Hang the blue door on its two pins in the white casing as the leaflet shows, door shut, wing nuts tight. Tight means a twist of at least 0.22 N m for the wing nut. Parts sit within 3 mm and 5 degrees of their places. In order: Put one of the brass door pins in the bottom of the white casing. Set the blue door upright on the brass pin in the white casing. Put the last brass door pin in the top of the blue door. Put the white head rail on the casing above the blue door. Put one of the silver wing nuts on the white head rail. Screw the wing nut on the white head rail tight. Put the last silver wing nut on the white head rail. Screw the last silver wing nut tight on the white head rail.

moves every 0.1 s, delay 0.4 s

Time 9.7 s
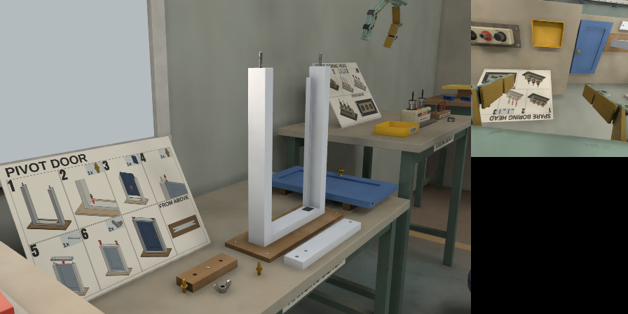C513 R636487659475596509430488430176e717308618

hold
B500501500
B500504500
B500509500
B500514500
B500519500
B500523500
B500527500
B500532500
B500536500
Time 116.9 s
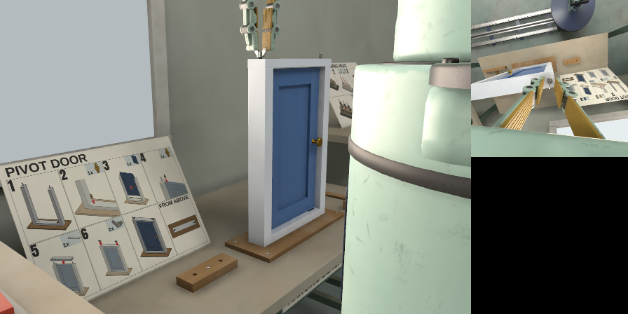C513 R514487488500600501414500448030e534315410

R501501500499500501470
R500500500
hold
hold
hold
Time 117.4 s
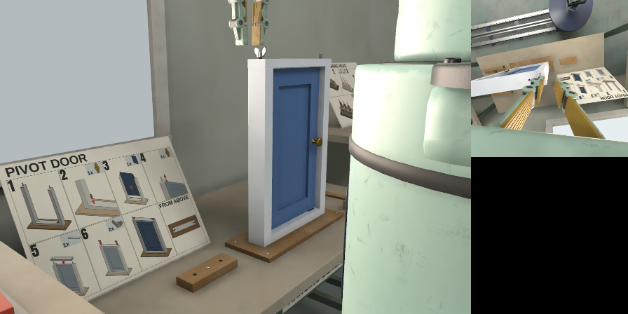C513 R509487485500600501414501448030e532315408

hold
R500501500
R500507500
R499512501500498500500
R496510511500493500500
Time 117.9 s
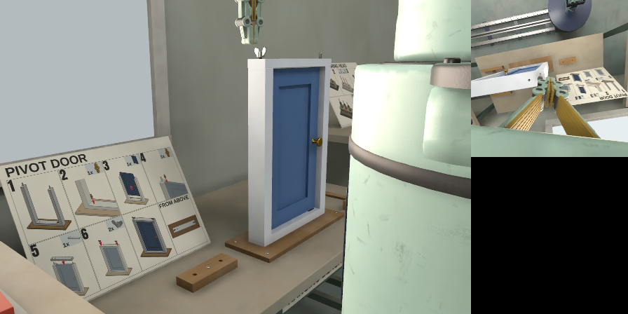C513 R509487485500600500414500448000e532315408

R495503520500487500500
R502500525500484500500
R512500524500483500500
R522500517501483500500
R527500509501483500500
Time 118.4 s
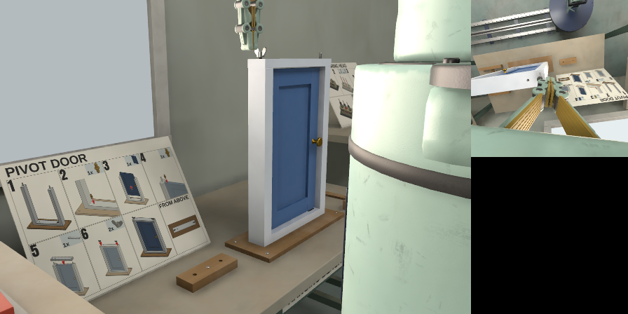C513 R508491486500600500417500445000e531317412

R528501496501483500500
R526500486501483500500
R518500477501483499500
R508499473501483499500
R496500472500483499500
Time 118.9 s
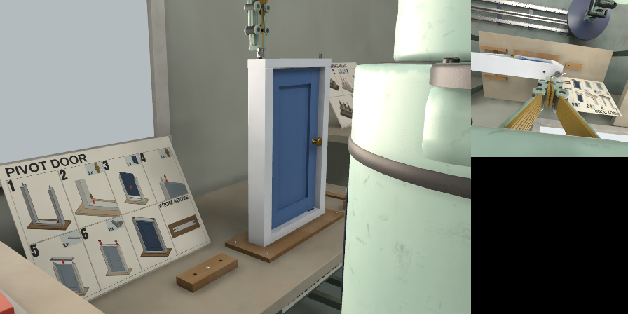C513 R516491496500600500439499421000e536319417

R487500474499483499500
R478500482499483499500
R473500492499484499500
R472501503498483500500
R474501513498483500500
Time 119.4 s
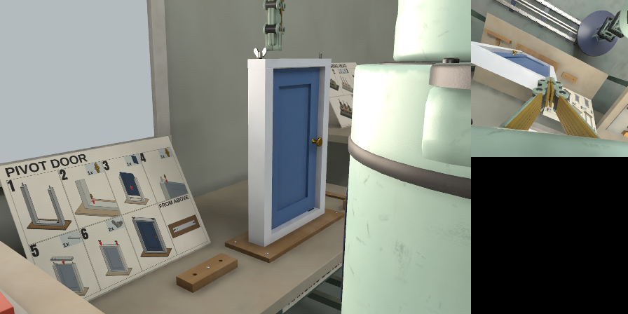C513 R521491484499600502467501406000e538315409

R483501523499483501500
R492500527500483501500
R503500528500483501500
R512501526500483501500
R522501518501484501500
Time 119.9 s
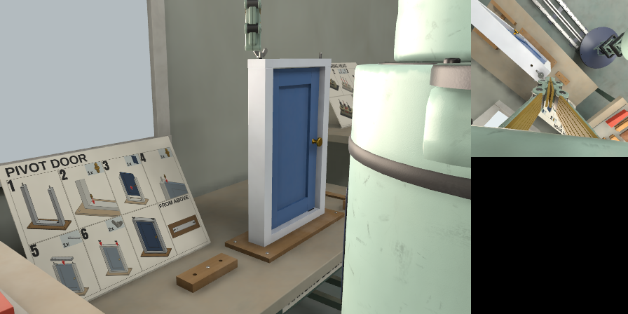C513 R509491483501600501494501400000e532316410

R527501509501484501500
R528500497501483500500
R525500487501483500500
R518500478501483499500
R509499473501484499500
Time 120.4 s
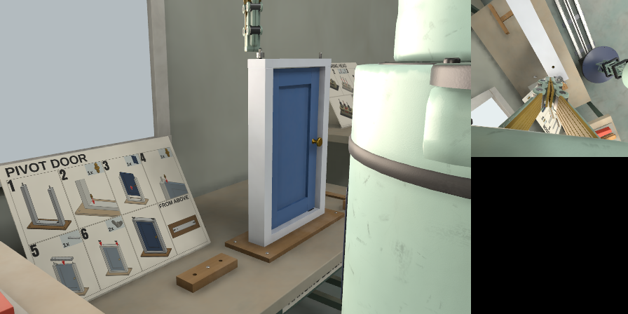C513 R513491496500600499527500404000e535320418

R497500472500484499500
R488500474499483499500
R478500482499483499500
R473500491499483499500
R472500503499483500500
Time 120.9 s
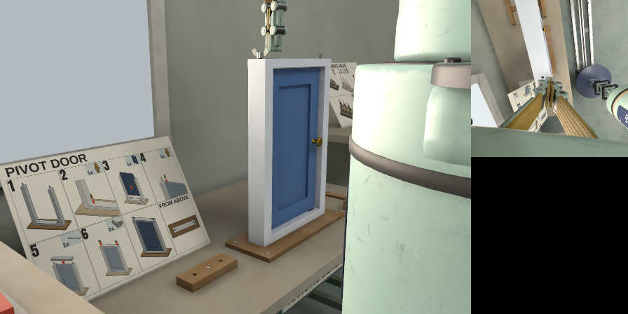C513 R522491489499600501553502415000e539316413

R474501514499483500500
R482501522499483501500
R491501527499483501500
R504501528500483501500
R512501526501484501500
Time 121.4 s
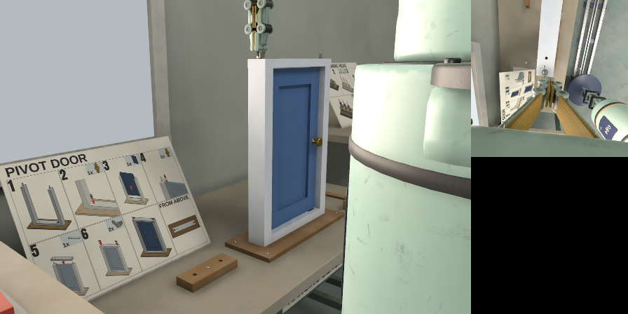C513 R511491482500600501578500437000e532316410

R521500517501484501500
R527500509501483501500
R528500498501483501500
R526500488501483500500
R519500478501484499500
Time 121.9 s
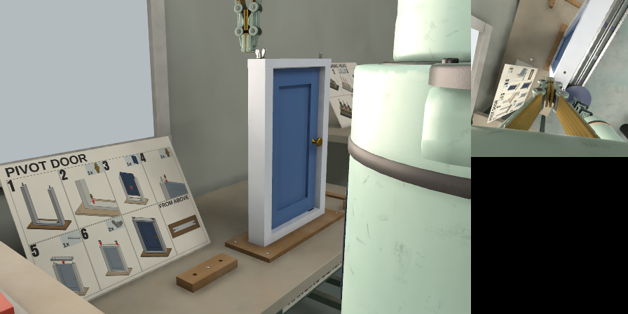C513 R510491495500600499593500464000e533320418

R509500473500484499500
R498499471499483499500
R488500475499483499500
R478500482499483499500
R473500491499483499500
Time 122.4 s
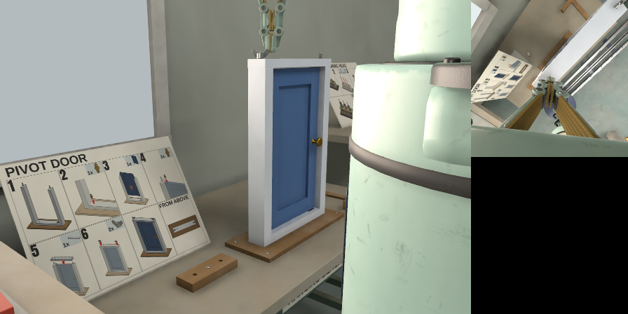C513 R522492490499600500600501494000e539317413

R472501502499483500500
R474501512499483500500
R482501522499483501500
R490500527499484501500
R503500528500484501500
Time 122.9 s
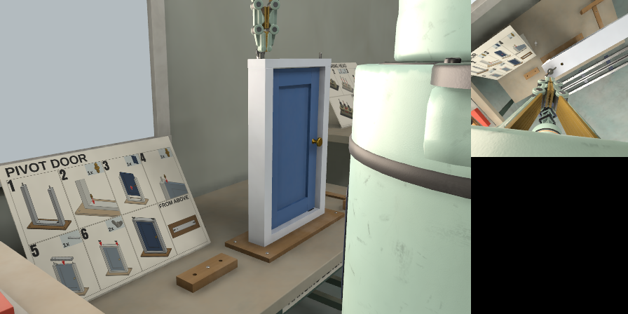C513 R515491481500600500598500522000e535315409

R512500526501483501500
R521501518501483501500
R526501510501483501500
R528501499501484500500
R526500488501483500500
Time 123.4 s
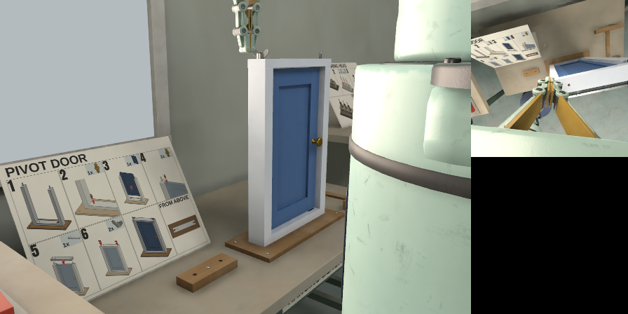C513 R508492491501600499586500550000e530320416

R518499479501483499500
R508499475501484499500
R502493482500490498500
R498488493499497499534
R486489502
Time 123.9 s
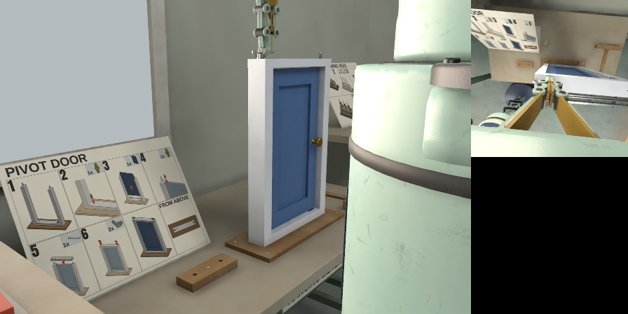C513 R521492493499600499564502576000e538318416

R475494505
R479499503499500499500
hold
R500500500
hold
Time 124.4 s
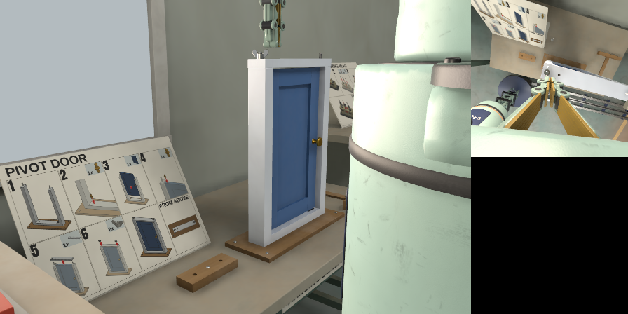C513 R519488488499600500555500583015e536316411

hold
hold
hold
R499507499
R499513499
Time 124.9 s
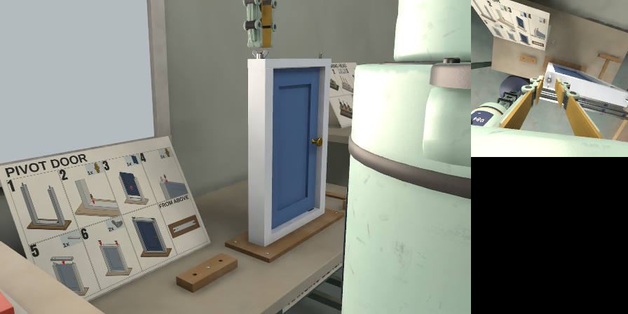C513 R515488488500600499555500583034e535316412

R500515500
R500511500
R500506499
hold
hold
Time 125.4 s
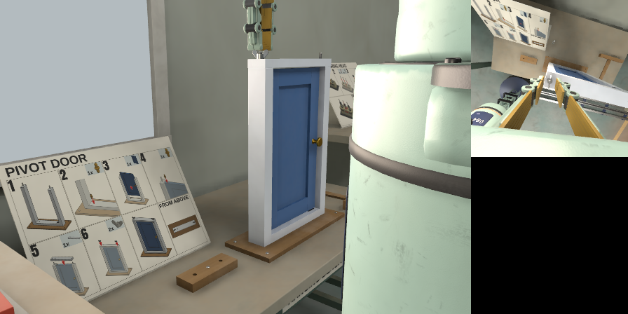C513 R515492488500600499555501583034e534318414

R500499501500500500466
R500500501
hold
hold
hold
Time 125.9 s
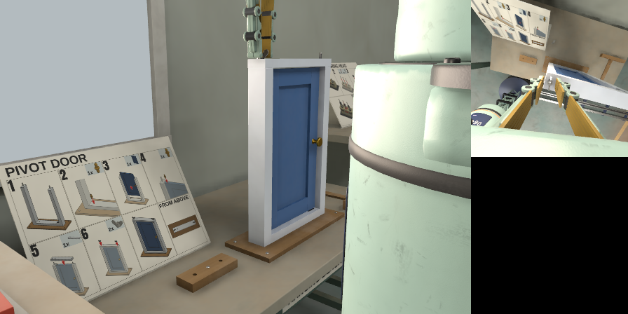C513 R515494488500600499555500583034e534319415

hold
R500500499500503500500
R500500499500516500500
R500500499500532500500
R500500499500540500500
R500500499500540500500
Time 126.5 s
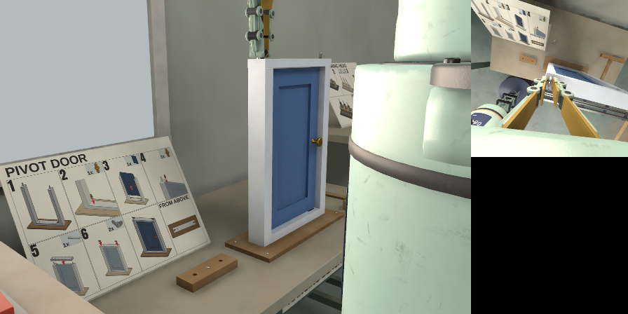C513 R515494488500600499555501583016e534319415

R500500500500533500500
R499500500500525500500
R499500500500521501500
R499500500500521501500
R500500500500521501500
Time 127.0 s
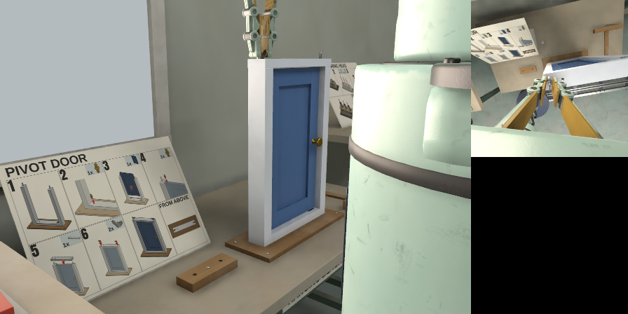C513 R515494488500600500592500539015e534318415

R499500500500521500500
R499500500500522500500
R499500500500521500500
R499500500499514501500
hold
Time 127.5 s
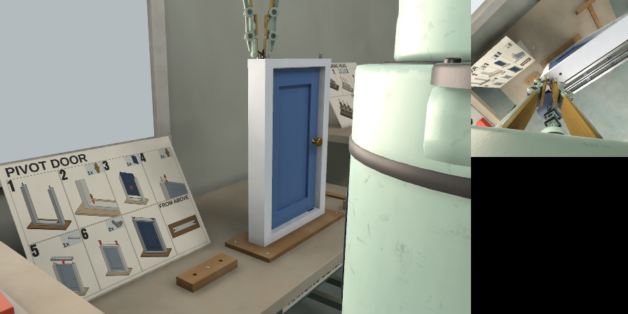C513 R515494488500600500600500506015e534318415

R499500500500502500500
hold
hold
R500500500500500500500
hold
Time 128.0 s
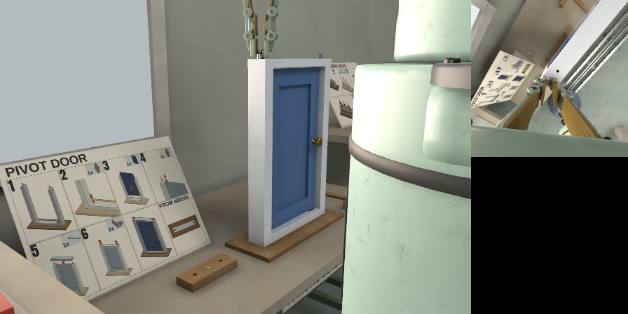C513 R515494488499600500598501480015e534318415

hold
hold
R500500500500501500519
hold
R499500500500502501500
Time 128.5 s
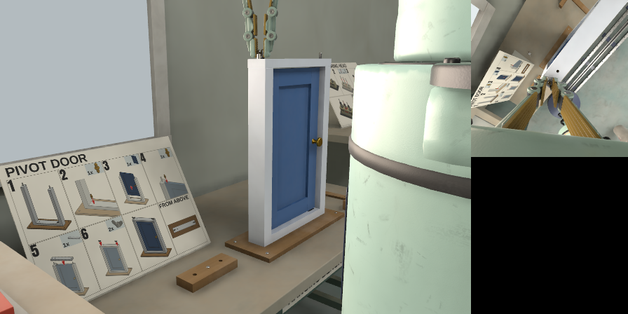C513 R515494488500600500598500481015e534318415

hold
hold
hold
R500492500
R500484500
R498477502500497500500
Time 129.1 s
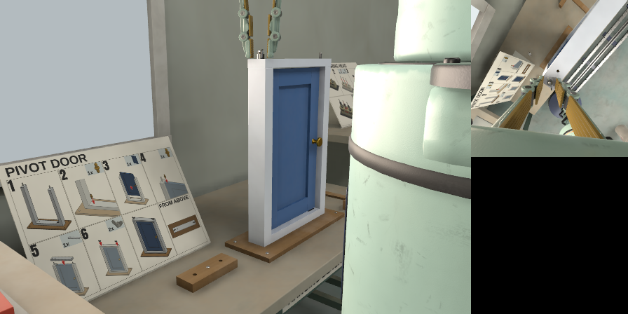C513 R515494488500600500598500479034e534318415

R494476506500493501518
R489478511500488501500
R487482513500485502500
R484488516501483502500
R484493516501482502500
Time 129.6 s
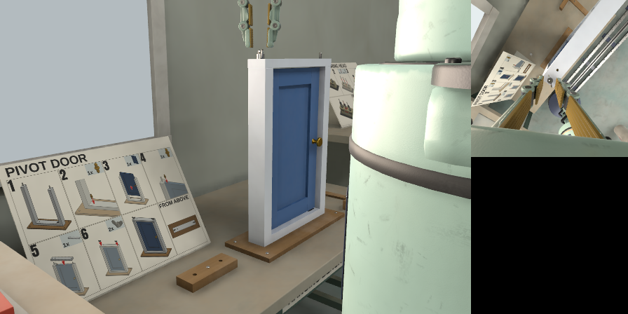C513 R513486489499600501599501483035e535315410

R483498516501481502500
R483503516501481503500
R483510515501481503500
R483515514501481502500
R483523513501481502500
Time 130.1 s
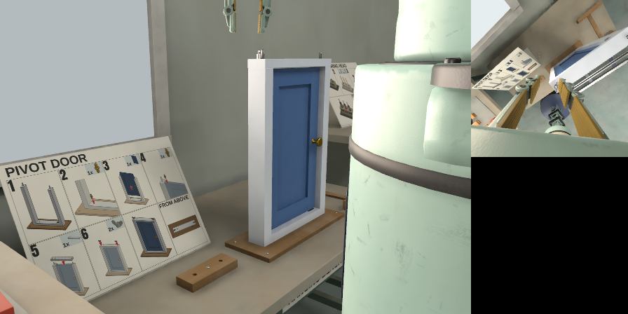C513 R506479497496600501599504514052e533316411

R484529513501481502500
R485535512501481502500
R486539511501481502500
R488544509501481503500
R489546509501481503500
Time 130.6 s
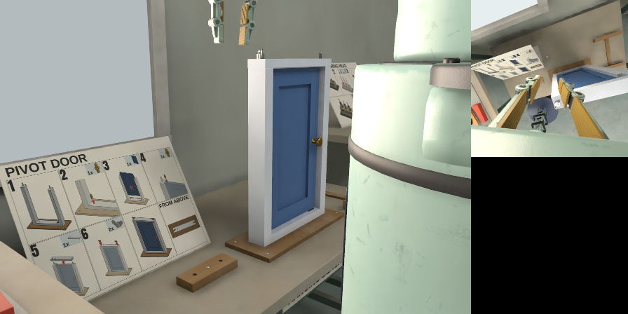C513 R498487503494600499590506544052e529322419

R490549508501482503500
R490549508501482503500
R492548507502481503500
R493547508503481503500
R494545507503482504500
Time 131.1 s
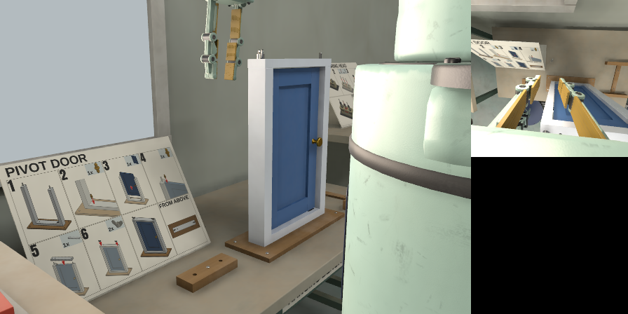C513 R491509509491600496568509572052e523335436

R495544507503482504500
R495542507503482504500
R495540507503482504500
R495539507503481504500
R495540507503481504500
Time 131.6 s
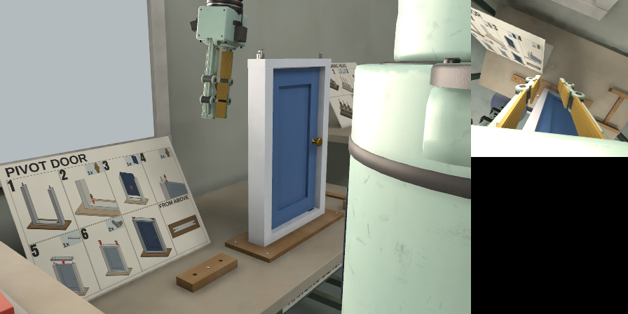C513 R487535513488599493536510593052e517355454

R494540506503482505500
R494540505503482505500
R493541503503482505500
R492543501503482505500
R493546498503482505500
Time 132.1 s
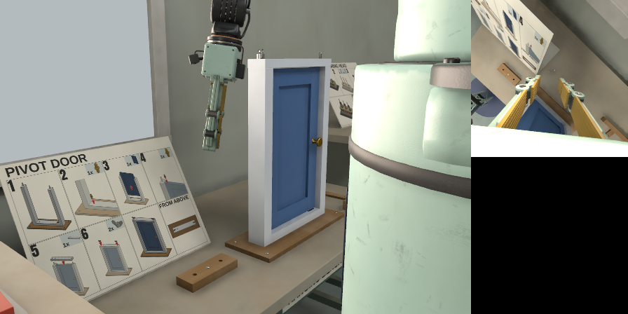C513 R484556517484598491502509600052e515372466

R492547497503483505500
R492549496503483505500
R493548495503485505500
R496539496503490504500
R498527498502496502500
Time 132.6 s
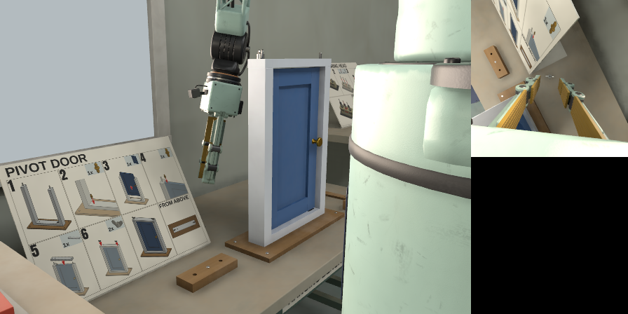C513 R480577517481597489471505596052e513387474

R500513500
hold
hold
R500500500
hold
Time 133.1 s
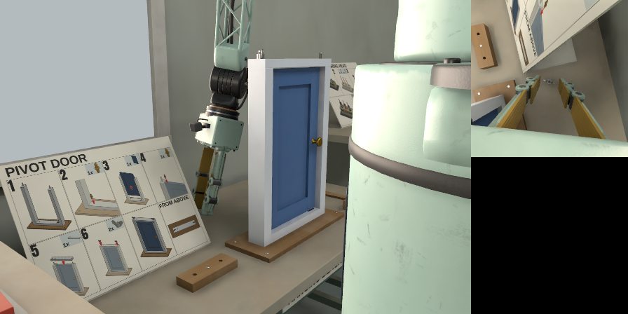C513 R478596515478597487453501588052e510406481

R500504499500503500500
R500508500500506500500
R500513500500509500500
R500516500500510500500
R500516499500507500500
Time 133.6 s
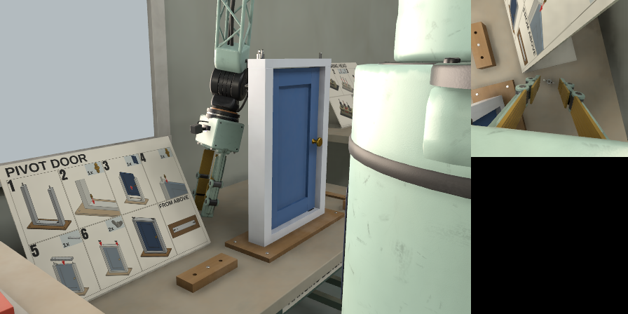C513 R478597515477597488455501589052e510407482

R500515500501503500500
R500512500501501500500
R500509500
hold
hold
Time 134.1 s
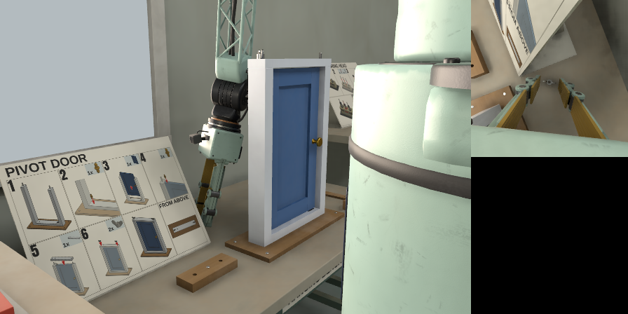C513 R478604515476597490467501594052e510411483

R500500500
R500500500500500500460
R500500500500500500460
R500500500500500500460
hold
R500500500500500500460
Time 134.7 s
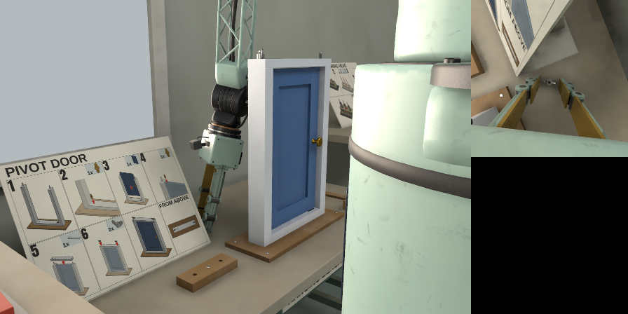C513 R478607515476597491467501594052e510415484

R500500500500500500490
R500500500500500500490
R500500500500500500490
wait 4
R500493500
R501483501
R503469505500503500500
R505460509499506500500
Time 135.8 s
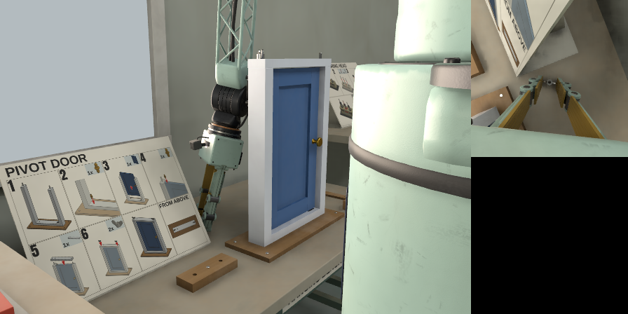C513 R478607515476597491467501594039e510415484

R508453514499508499500
R510450516499509499500
R512449517499510499500
R513449517499511499500
R515449516498512498500
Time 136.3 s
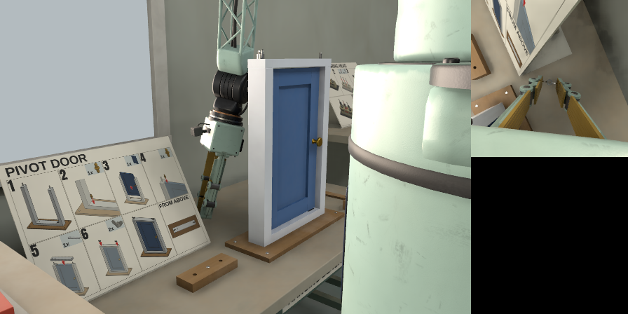C513 R479594518476597493473500596039e513400480

R517448516498512498500
R518449515499513498500
R519449515499513498500
R520449514499513498500
R521449514498513498500
